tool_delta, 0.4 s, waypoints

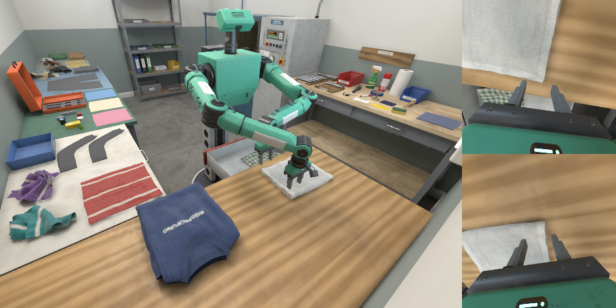R 305 647 698, 7 100 7, -85 10 -53, 52. L 198 644 867, 10 99 4, -85 10 -52, 52. Base. Camera 1555, 2 58 82, 100 -3 0

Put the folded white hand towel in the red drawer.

R499503569 L502504569500499500500 B500500500
